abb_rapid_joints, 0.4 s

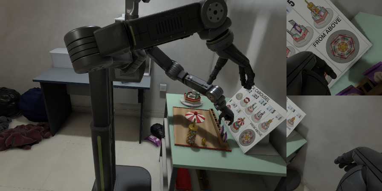R joints 53 114 -28 119 -74 70 -163, 370 -432 522, 0 0 -100, 100 0 0, 81, tips 13 -10 103, 18 89 104, 3 90 105, -11 90 102, -24 88 86. L joints 49 3 -65 62 16 -63 54, 603 -28 109, -3 0 -100, -100 7 3, 25, tips 13 -13 105, 13 -65 105, 6 -37 62, -8 -34 55, -18 -33 50. Torso joints 862. Base. Camera 139 -934 720, -1 89 -45, 100 4 5
T_ROB_R: MoveAbsJ [52.6,113.8,-28.1,118.9,-74.3,70.0,-163.0], vmax, fine, tool0;
T_ROB_R: g_MoveTo 80.6;
T_ROB_R: Set_thumb [12.5,-10.4,103.3];
T_ROB_R: Set_index [17.7,89.0,104.3];
T_ROB_R: Set_middle [3.3,89.6,105.3];
T_ROB_R: Set_ring [-10.5,89.9,102.2];
T_ROB_R: Set_little [-23.7,87.8,85.8];
T_ROB_L: MoveAbsJ [48.8,3.5,-65.1,61.8,16.4,-63.1,54.2], vmax, fine, tool0;
T_ROB_L: g_MoveTo 25.1;
T_ROB_L: Set_thumb [12.5,-13.4,104.6];
T_ROB_L: Set_index [12.9,-65.3,105.5];
T_ROB_L: Set_middle [5.7,-37.0,62.0];
T_ROB_L: Set_ring [-8.0,-33.6,55.2];
T_ROB_L: Set_little [-17.9,-32.9,49.6];
Set_torso [861.5];
Set_base [0.0,0.0,0.0];

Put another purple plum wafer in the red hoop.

T_ROB_R: MoveAbsJ [52.6,113.8,-28.2,118.8,-74.3,69.9,-163.1], vmax, fine, tool0;
T_ROB_L: MoveAbsJ [48.5,3.3,-65.3,61.1,16.1,-62.2,54.3], vmax, fine, tool0;
T_ROB_L: g_MoveTo 23.3;
T_ROB_L: Set_thumb [12.5,-16.4,104.6];
T_ROB_L: Set_index [12.9,-62.8,105.5];
T_ROB_L: Set_middle [5.6,-37.0,61.3];
T_ROB_L: Set_ring [-8.0,-33.6,55.3];
T_ROB_L: Set_little [-17.8,-32.9,49.5];
Set_base [0.1,0.0,0.0];
